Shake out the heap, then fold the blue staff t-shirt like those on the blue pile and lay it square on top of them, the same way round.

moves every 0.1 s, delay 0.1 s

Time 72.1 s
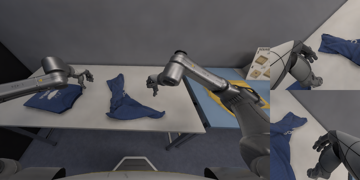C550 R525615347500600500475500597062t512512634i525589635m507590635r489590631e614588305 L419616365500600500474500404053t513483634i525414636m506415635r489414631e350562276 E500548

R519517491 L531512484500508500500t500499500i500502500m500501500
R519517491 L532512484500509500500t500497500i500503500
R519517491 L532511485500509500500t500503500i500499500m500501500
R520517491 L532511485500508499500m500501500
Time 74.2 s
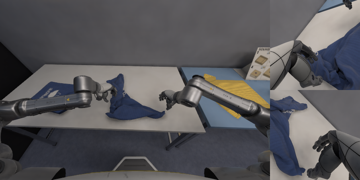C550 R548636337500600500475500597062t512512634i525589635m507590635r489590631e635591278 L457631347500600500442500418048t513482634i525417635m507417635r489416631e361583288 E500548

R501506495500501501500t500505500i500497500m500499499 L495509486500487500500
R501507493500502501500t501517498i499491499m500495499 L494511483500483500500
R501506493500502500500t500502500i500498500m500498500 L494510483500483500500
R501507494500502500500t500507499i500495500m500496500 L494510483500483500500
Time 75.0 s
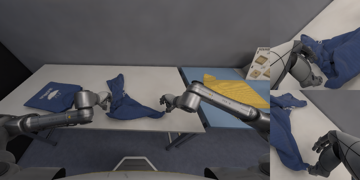C549 R548642333499600500479500598050t513518634i525584636m507585636r489586631e635594274 L452639336501600500479501402050t513482634i525416635m507416635r489415631e363597280 E500548

R501507493500502500500 L494511483500483501500e509519494
R501507493500502500500 L494511484500483501500
R501506494 L495511484500484500500
R501504496500501499500 L497507490500490500500
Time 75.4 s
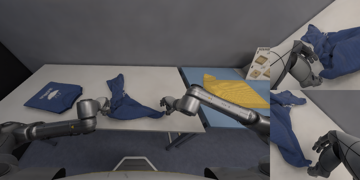C549 R549645331499600500482500598053t513516634i525585635m507585635r489586631e635596272 L449644330501600500504500400050t513482634i525416635m507416635r489415631e366606276 E500548

hold
L499500499
hold
hold
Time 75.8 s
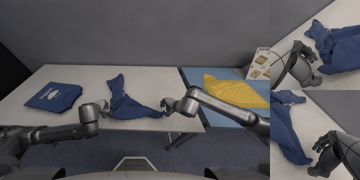C549 R549647330500600500483500599053t513516634i525585635m507585635r489586631e635597272 L448646327501600500513500401050t513482634i525416635m507416635r489415631e368610274 E500548

hold
R500505499e498506497 L501506499
R499512499 L503512499
R499515498 L503515498
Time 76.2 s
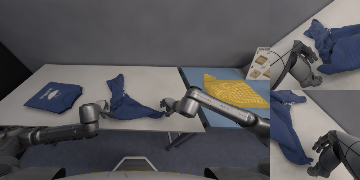C549 R549647330500600500483500599053t513516634i525585635m507585635r489586631e635597271 L448647327501600500513500401050t513482634i525416635m507416635r489415631e368610274 E500548

R499515498 L503514498
R499515498 L503514498500500500500
R499514498 L502513498
R500508498 L501509499
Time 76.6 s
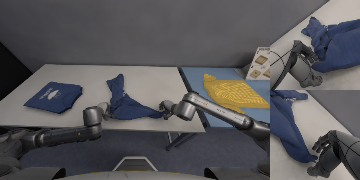C549 R549655330500600500483500599053t513516634i525585635m507585635r489586631e634601269 L450654327500600500513500401050t513482634i525416635m507416635r489415631e370613272 E500548

R500502499
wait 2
Rt501504500i500497500m500497500r500497500 Lt500497500i500503500m500503500r500503500
Rt501505500i500495500m500495500r500495500 Lt501495500i500504500m500505500r500505500
Rt501505500i500495500 Li500504500
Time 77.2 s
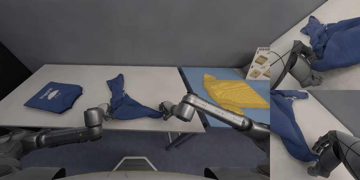C549 R549656330500600500483500599050t513518634i525584635m507584635r489585631e633602268 L450655327500600500513500401048t513481634i525418635m507417635r489417631e370614271 E500548

Rt501504500i500495500m500495500r500495500 Lt501496500i500504500m500504500r500505500
Rt501504500i500495500m500495500r500495500 Lt500497500i500504500m500504500r500505500
Ri500495500m500495500r500495500 Lt500497500i500504500m500504500r500505500
Rt501503500i500495500m500495500r500495500 Lt500497500i500504500m500504500r500505500
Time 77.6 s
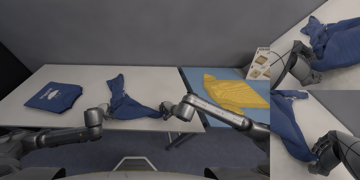C549 R549656330500600500483500599038t514523634i525577635m507577635r489578631e633602268 L450655327500600500513500401037t514476634i524423635m507423635r489423631e370614271 E500548

Rt501504500i500495500m500495500r500495500 Lt500497500i500504500m500504500r500505500
Ri500495500m500495500r500496500 Lt500497500i500504500m500504500r500505500
Rt501504500i500495500m500495500r500496500 Lt500497500i500504500m500504500r500505500
Rt501504500i500495500m500495500r500496500 Lt501497500i500504500m500504500r500505500
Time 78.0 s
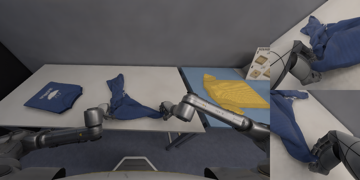C549 R549656330500600500483500599029t515527634i525572635m507572635r489573631e633602268 L450655327500600500513500401030t515473634i524427635m506427635r489429631e370614271 E500548

Ri500495500m500495500r500496500 Lt501497500i500504500m500504500r500505500
Rt501504500i500495500m500495500r500496500 Lt501496500i500504500m500504500r500505500
Rt501504500i500495500m500495500r500496500 Li500504500m500504500r500505500
Rt501504500i500495500m500495500r500496500 Lt501496500i500504500m500504500r500505500
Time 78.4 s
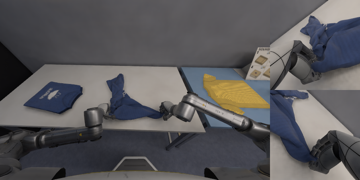C549 R549656330500600500483500599017t515531634i525565635m507565635r489568631e633602268 L450655327500600500513500401020t515469634i524433635m506433635r489436631e370614271 E500548

Rt501504500i500495500m500495500r500495500 Lt501496500i500504500m500505500r500505500
Rt501504500i500495500m500495500r500495500 Li500504500m500505500r500505500
Rt501504500i500494500m500495500r500495500 Lt501497500i500504500m500505500r500505500
Rt501504500i500494500m500495500r500495500 Lt501497500i500505500m500505500r500505500
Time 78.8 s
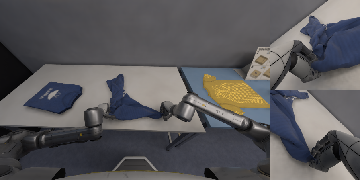C549 R549656330500600500483500599007t516536634i525559636m507559635r489562631e633602268 L450655327500600500513500401011t516465634i525438635m506439635r489442631e370614271 E500548

Rt501504500i500494499m500495500r500495500 Lt501496500i500505500m500505500r500505500
Rt501505500i500494498m500494499r500495500 Li500505500m500505500r500505500
Rt501507500m500494499r500495500 Lt501496501i500505500m500505500
Rt502517495i497491497m499494497r500495500 Li500505500m500505500
